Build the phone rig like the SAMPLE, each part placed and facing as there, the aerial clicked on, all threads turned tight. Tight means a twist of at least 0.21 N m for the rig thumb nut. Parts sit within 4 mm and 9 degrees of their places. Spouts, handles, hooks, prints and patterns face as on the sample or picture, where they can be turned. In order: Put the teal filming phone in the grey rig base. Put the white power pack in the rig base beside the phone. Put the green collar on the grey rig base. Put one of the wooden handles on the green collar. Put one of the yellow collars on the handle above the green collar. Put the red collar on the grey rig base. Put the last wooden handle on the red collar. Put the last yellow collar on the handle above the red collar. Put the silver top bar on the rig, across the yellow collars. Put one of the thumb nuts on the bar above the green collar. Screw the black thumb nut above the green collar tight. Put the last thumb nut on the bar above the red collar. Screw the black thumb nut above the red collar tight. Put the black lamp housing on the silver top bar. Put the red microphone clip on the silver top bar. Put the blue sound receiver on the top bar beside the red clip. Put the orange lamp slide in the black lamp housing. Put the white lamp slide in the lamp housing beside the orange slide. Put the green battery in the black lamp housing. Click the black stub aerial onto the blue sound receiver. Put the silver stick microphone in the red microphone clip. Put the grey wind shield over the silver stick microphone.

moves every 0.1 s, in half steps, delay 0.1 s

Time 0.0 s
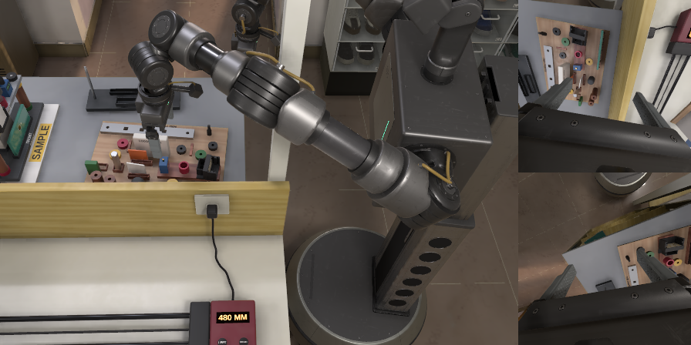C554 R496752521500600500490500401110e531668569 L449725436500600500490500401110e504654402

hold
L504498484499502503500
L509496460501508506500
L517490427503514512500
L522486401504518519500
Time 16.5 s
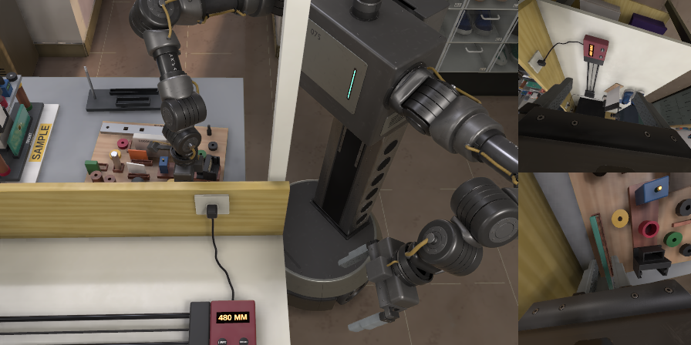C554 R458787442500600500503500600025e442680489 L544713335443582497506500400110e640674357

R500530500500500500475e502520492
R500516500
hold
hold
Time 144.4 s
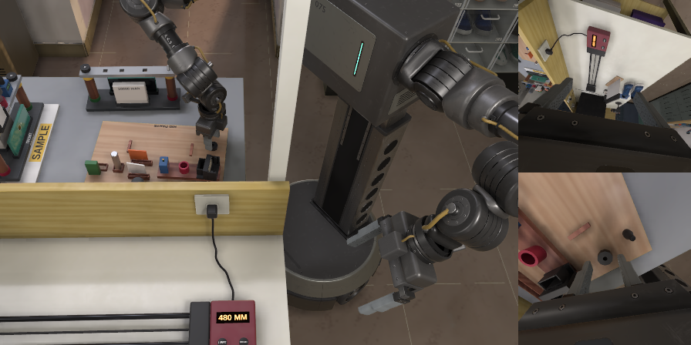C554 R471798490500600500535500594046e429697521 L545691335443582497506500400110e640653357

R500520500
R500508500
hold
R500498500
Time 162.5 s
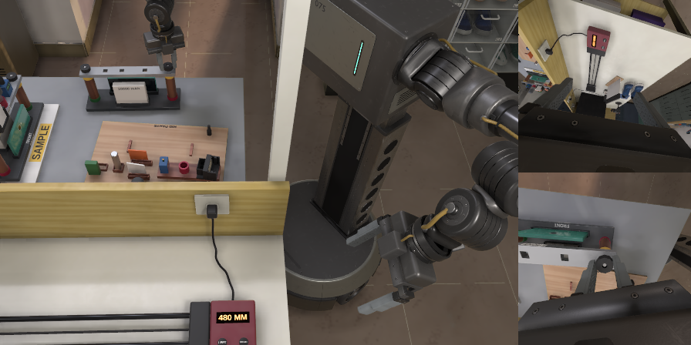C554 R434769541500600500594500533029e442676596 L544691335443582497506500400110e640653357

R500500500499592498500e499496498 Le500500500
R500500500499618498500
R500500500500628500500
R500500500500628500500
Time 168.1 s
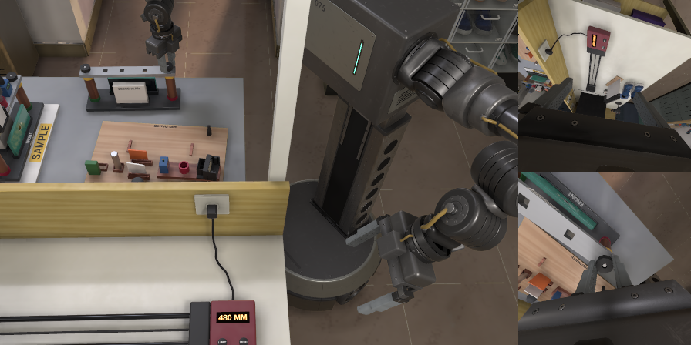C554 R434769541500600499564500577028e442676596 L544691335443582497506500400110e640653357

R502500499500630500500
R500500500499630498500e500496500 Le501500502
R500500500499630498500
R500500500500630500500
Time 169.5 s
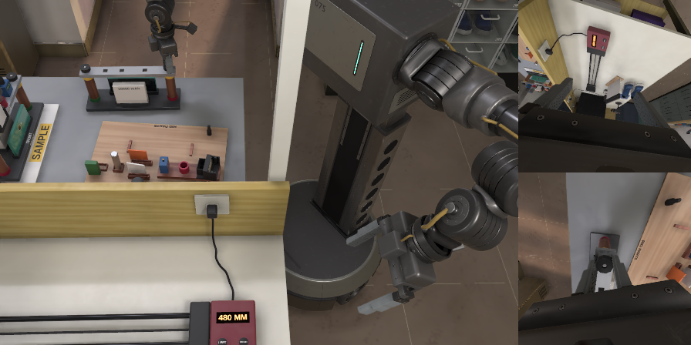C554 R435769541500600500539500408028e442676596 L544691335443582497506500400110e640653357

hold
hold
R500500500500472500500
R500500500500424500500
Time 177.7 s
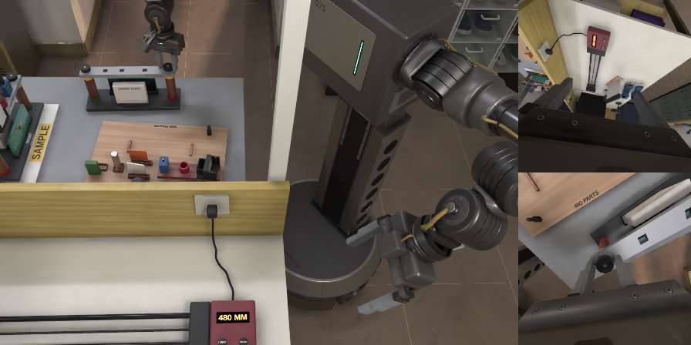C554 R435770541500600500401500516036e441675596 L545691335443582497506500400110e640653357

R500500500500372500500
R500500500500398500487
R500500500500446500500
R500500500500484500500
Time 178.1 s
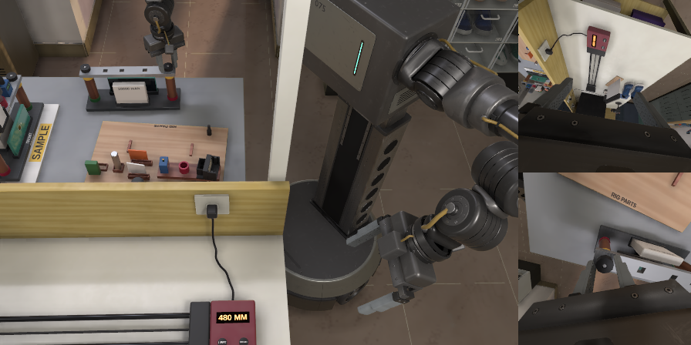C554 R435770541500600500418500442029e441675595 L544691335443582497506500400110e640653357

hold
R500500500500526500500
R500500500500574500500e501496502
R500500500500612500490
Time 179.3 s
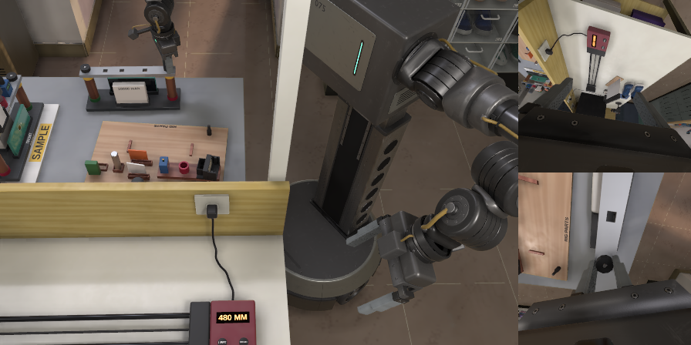C554 R434770541500600500469500595029e442676596 L544691335443582497506500400110e640653357

R500500500500628500500
R500500500500628500500e500498500
R500500500499630498500
R500500500499628498500
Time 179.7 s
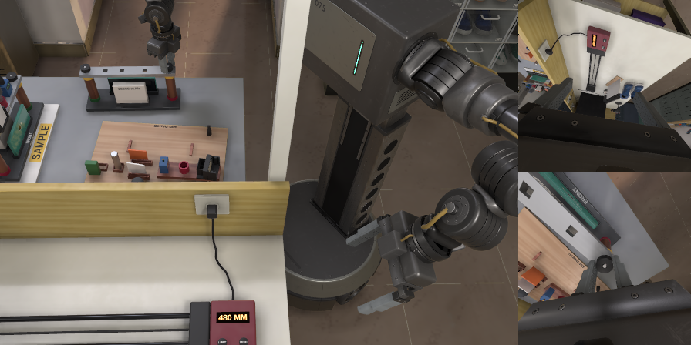C554 R434770541500600500555500583029e442676596 L544691335443582497506500400110e640653357

R500500500500628500500
R500500500502628499500e498496497 Le498500501
R500500500500628500500
R500500500500630500500
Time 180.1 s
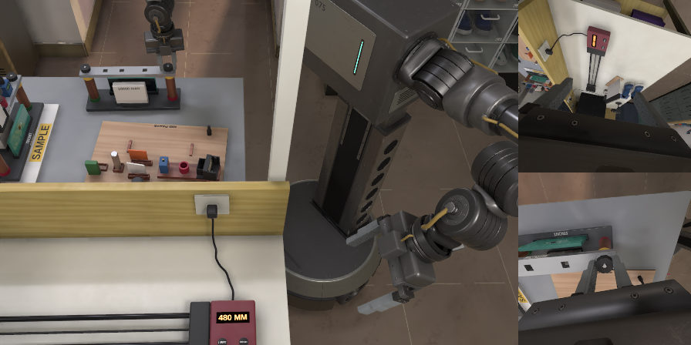C554 R434770541500600500600500509029e442676596 L544691335443582497506500400110e640652357

R500500500500630500500
R500500500500630500504e500498500
R500500500500456500500
R500500500500404500500
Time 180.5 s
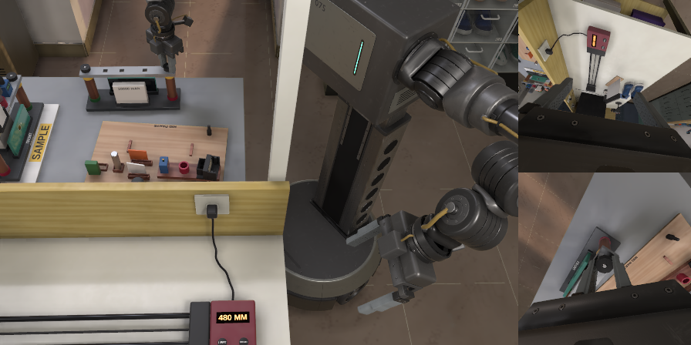C554 R435770541500600500574500433028e442676596 L544691335443582497506500400110e640652357

hold
R500500500500472500490
R500500500500498500490
R500500500500506500490
R500500500500516500500
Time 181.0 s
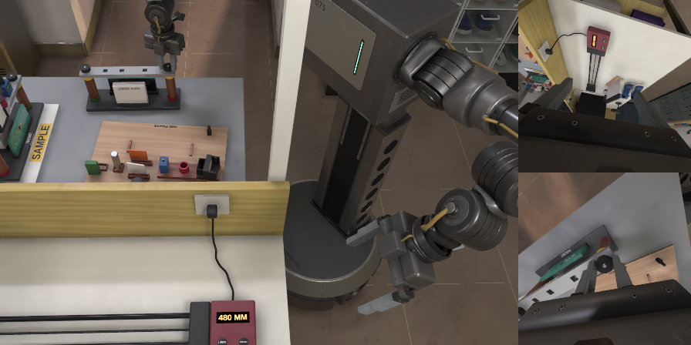C554 R435770541500600500596500473029e442676596 L544691335443582497506500400110e640652357

R500500500500526500500
R500500500500532500500
R500500500500532500500
R500500500500532500500
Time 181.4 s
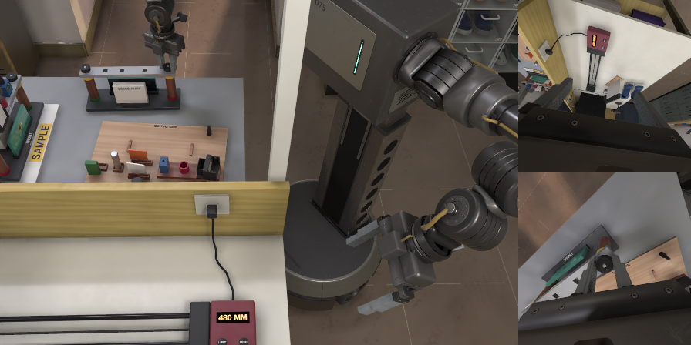C554 R434770541500600500591500459029e442677596 L544691335443582497506500400110e640652357

R501500502500524500500
hold
hold
R500500500
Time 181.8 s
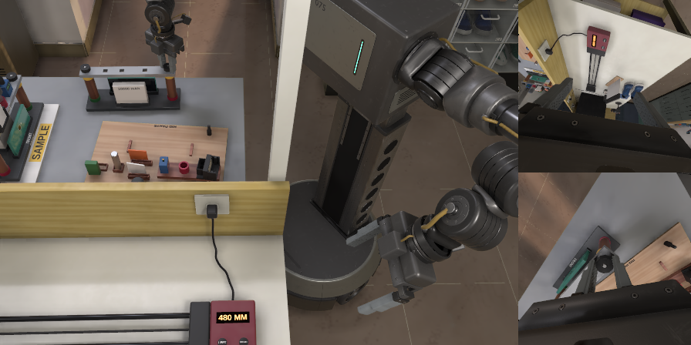C554 R434770541500600500583500445028e442677597 L544691335443582497506500400110e640652357

R500500500500500500500
R500500500500502500500
R500500500500512500500
R500500500500522500500
R500500500500528500500
R500500500500530500504
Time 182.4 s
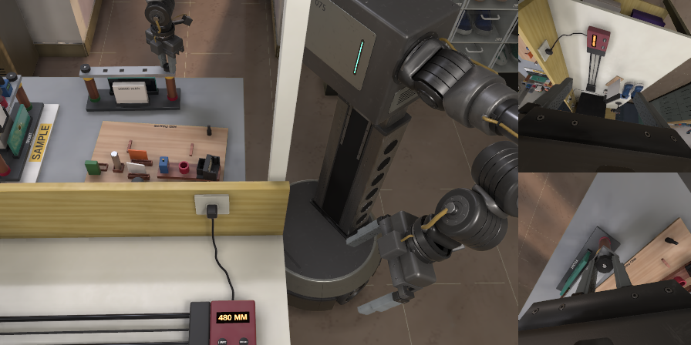C554 R435770541500600500579500439028e442677596 L544691335443582497506500400110e640652357

R500500500500534500500
R500500500500532500500
R500500500500522500500
R500500500500510500490
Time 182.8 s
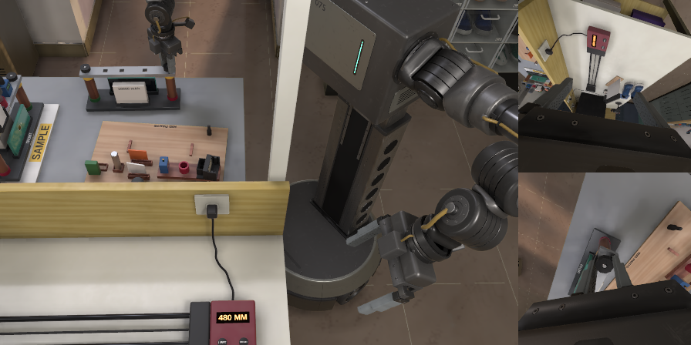C554 R435770541500600500566500424029e442677596 L544691335443582497506500400110e640652357

hold
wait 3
R500500500500502500512
hold
hold
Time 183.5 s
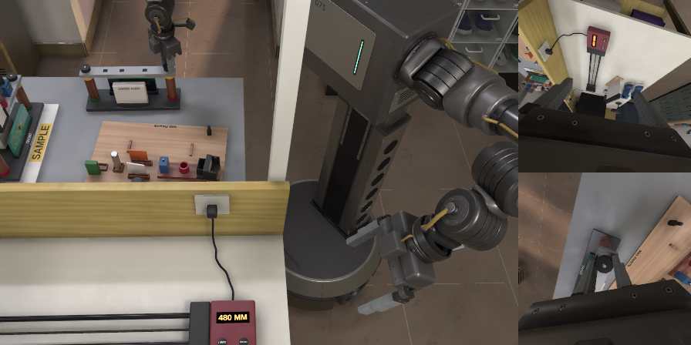C554 R435770541499600500563500422029e442677596 L544691335443582497506500400110e640652357

hold
R500488500500500500500
R502470496500496500500
R509460480500482500538
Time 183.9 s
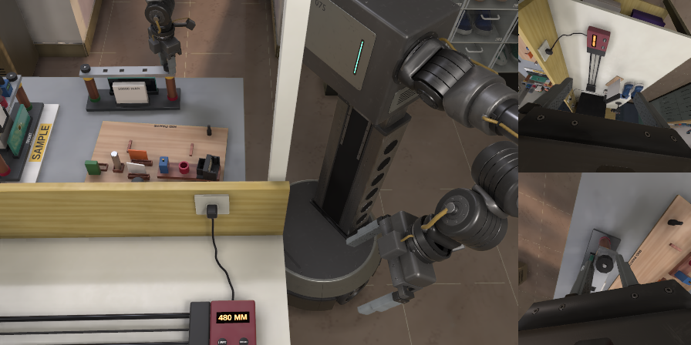C554 R434769541500600500562500422041e442677597 L544691335443582497506500400110e640652357

R522466454500460500500e476474463
R532482432500440500500
R538496415502426499500
R542508407502420499500
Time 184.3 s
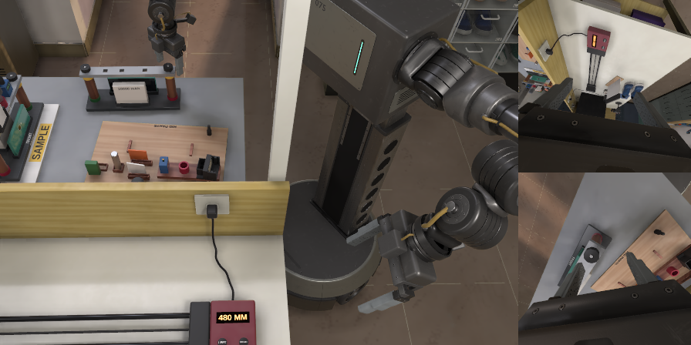C554 R438763534499600499580500439079e438673590 L545691335443582497506500400110e640653357

R546514405500418500500
R545518408499418498500e461496376
R545520408499416498500
R544520406500418500500
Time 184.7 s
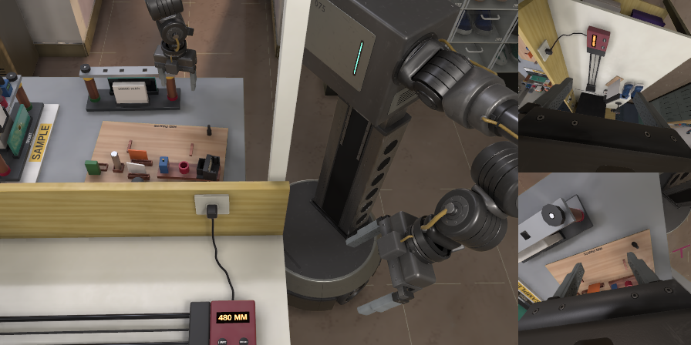C554 R447765515500600500600500492079e428671566 L544691335443582497506500400110e640652357

R544520406500418500500
R544520406500418500500
R544520406499418498500
R544522406499416498500e511512382
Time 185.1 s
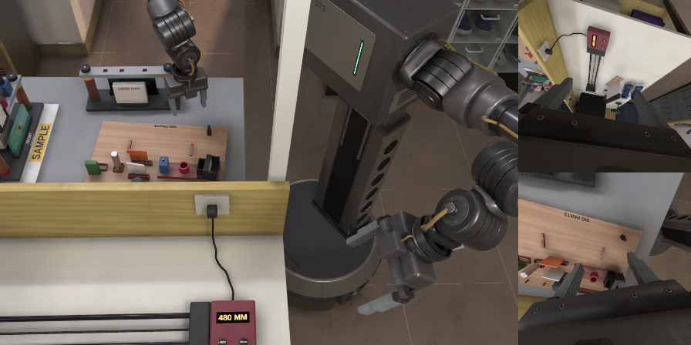C554 R456770496500600501588500548079e425674540 L544691335443582497506500400110e640652357

R544524409498418501500
R542528410498420501500
R543536412500422500500
R536542427500434500500
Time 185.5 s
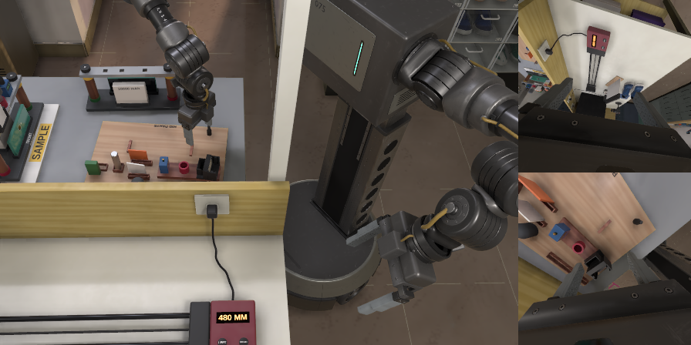C554 R464775477500600500547500588079e428677516 L544691335443582497506500400110e640653357

R522544452498456501500
R509534476498478501500
hold
R500504500499498498500
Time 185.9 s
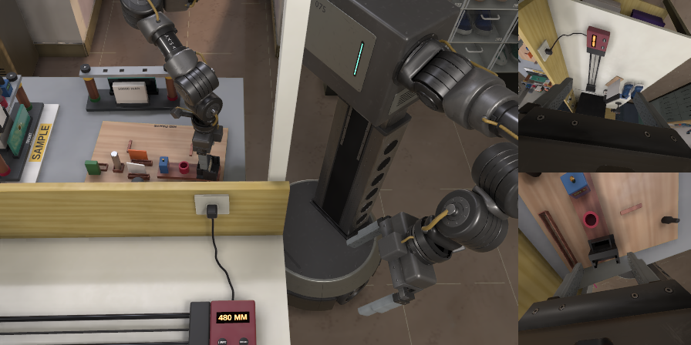C554 R470783465500600501514499599079e433684503 L545692335443582497506500400110e640653357

hold
hold
R502518499
R502538499
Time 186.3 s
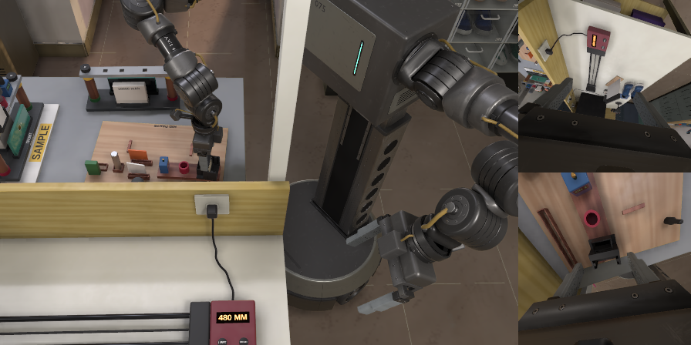C554 R470783465500600500513500599079e433685504 L544691335443582497506500400110e640653357

R500550500e508534493
R498548501498498501500e507532496
R500540500e507528496
R503532501500500500477
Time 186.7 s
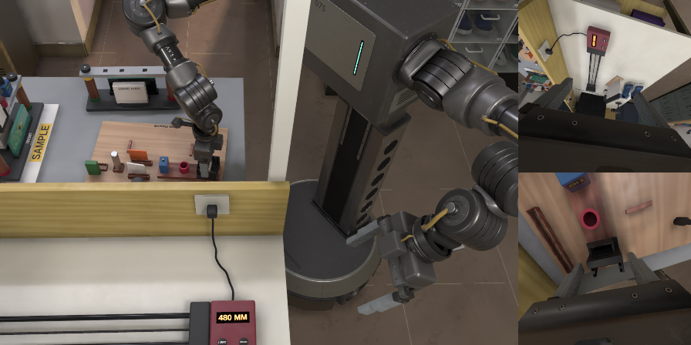C554 R470792465500600500513500599079e434691503 L544691335443582497506500400110e640652357

R500516500
hold
hold
R500496500
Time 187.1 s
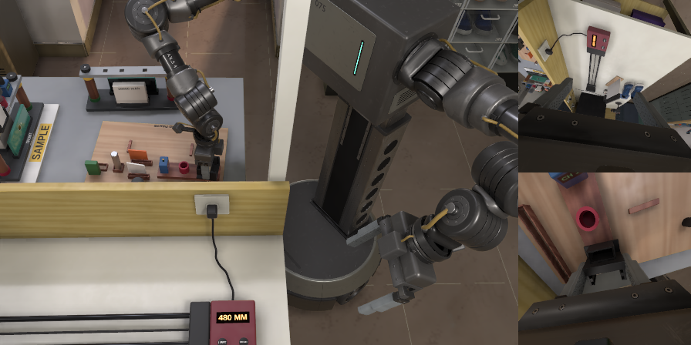C554 R470796465500600500513500599062e435694502 L545691335443582497506500400110e640652357

R500482500
R498462504500498500500
R487442517500488500490
R473430537500474500500
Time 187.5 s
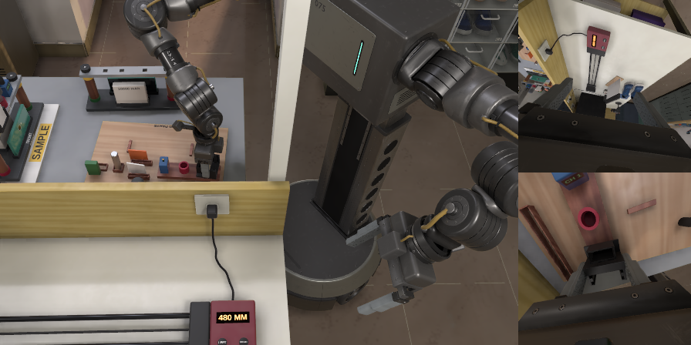C554 R470793465500600500513500599062e434691503 L544691335443582497506500400110e640652357

R455428564500458500500
R438432588500444500500e464430608
R428442601500434500500e467438629
R427450604500430500500e479450636
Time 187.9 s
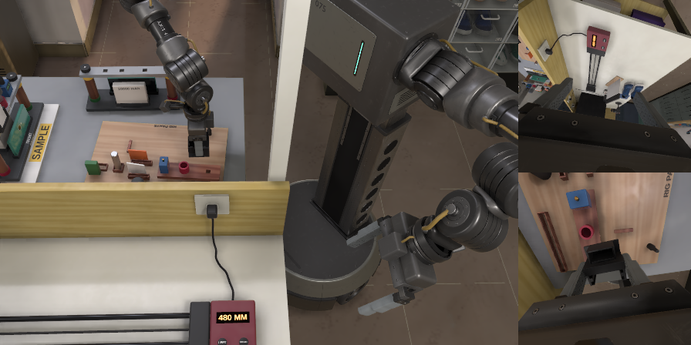C554 R462779477500600500486500599062e428679517 L545691335443582497506500400110e640652357

R427458604502430499500e487456643
R427458604502430499500
R426456602500430500500
R425460605501428502500
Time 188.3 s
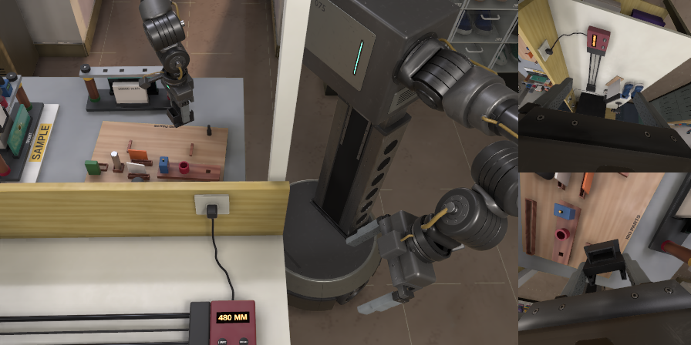C554 R447769498500600500441501581062e425669546 L544691335443582497506500400110e640652357

R425458605501428502500
R425458605501428502500
R424464606500428500500e544492613
R424472603500430500500
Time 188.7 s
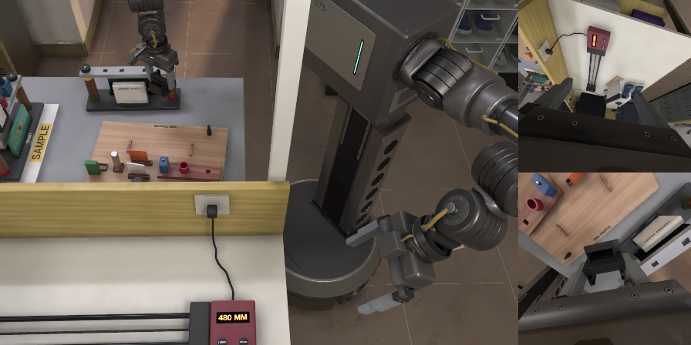C554 R432761519500600500410500543062e431666574 L544691335443582497506500400110e640652357

R433488591501436502500
R446506574501448502500
R465522547503466501500
R483530522503484501500
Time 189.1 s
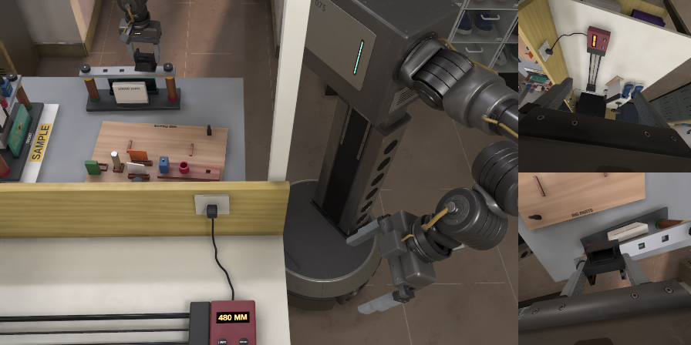C554 R418758538500600499400500501062e439668591 L545691335443582497506500400110e640652357

R496522505501494502500
hold
hold
hold
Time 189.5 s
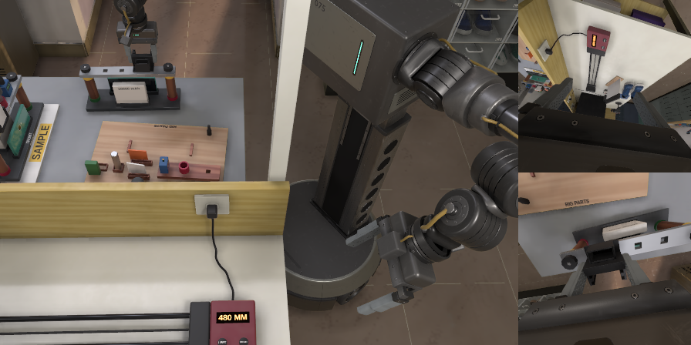C554 R416762541500600500400500493062e439670592 L544691335443582497506500400110e640652357

hold
R499500498
R499502498
R501506497
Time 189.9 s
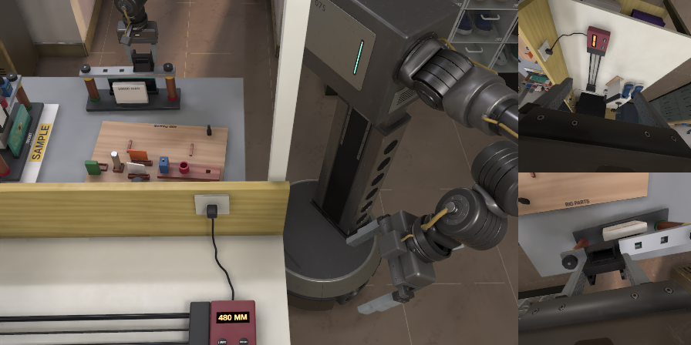C554 R416762541500600500400500493062e439670592 L544691335443582497506500400110e640652357

R502508499
R501510502
R501512502
R500512500e499516498
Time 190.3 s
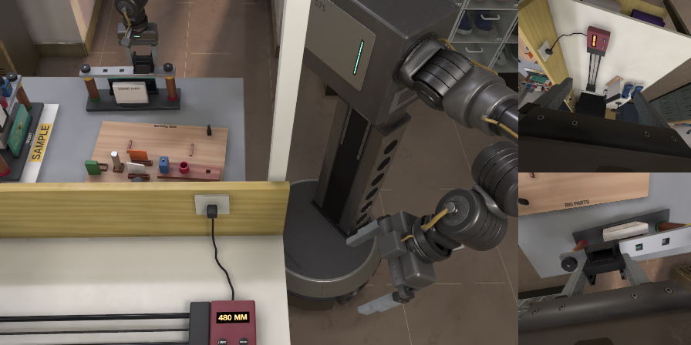C554 R416764541500600500400500493062e439670591 L544691335443582497506500400110e640652357

R500512500e499514498
R500514500
R500514500
R500512500
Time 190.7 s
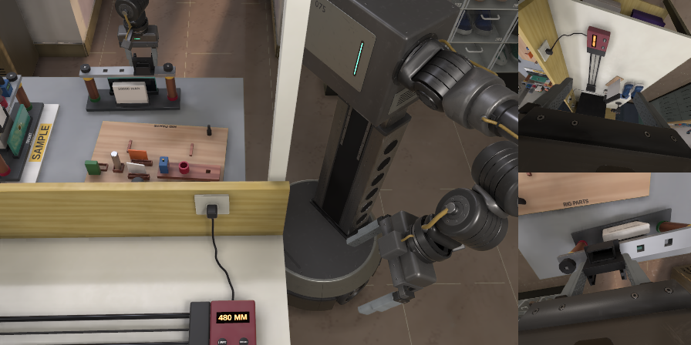C554 R416766541500600500400500493062e439672591 L545691335443582497506500400110e640653357

R500508500
R500500500
hold
hold
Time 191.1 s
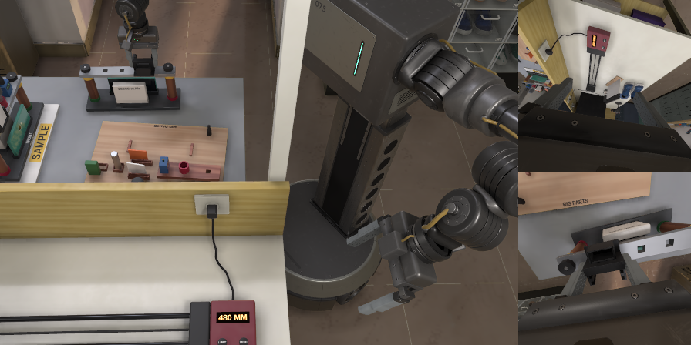C554 R416766541500600500400500493062e439672591 L545691335443582497506500400110e640653357

hold
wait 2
R500500500500500500511
hold
hold
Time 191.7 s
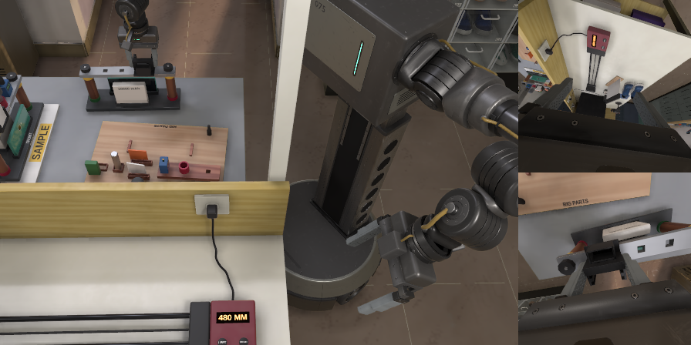C554 R416766541500600500400500493062e439672591 L544691335443582497506500400110e640653357

hold
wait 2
R500486500
R500462500
R505446492500502500500
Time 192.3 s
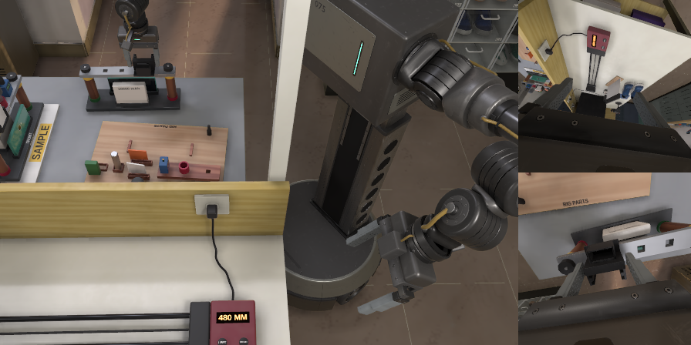C554 R416766541500600500400500493073e439672591 L544691335443582497506500400110e640653357

R511448479500506500500
R525468452500516500473
R538494419500528500500
R549516394502536499500e455484408
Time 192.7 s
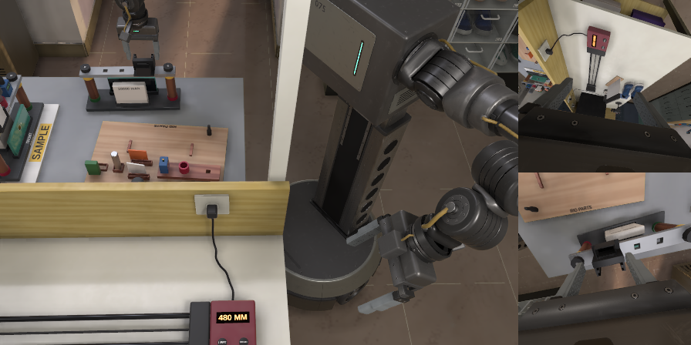C554 R418756536499600500400499499072e438669590 L545691335443582497506500400110e640653357

R554532384502540499500e451490387
R558540379500542500500e455500378
R561542380499542498500e463512371
R558542382499540498500e472518363
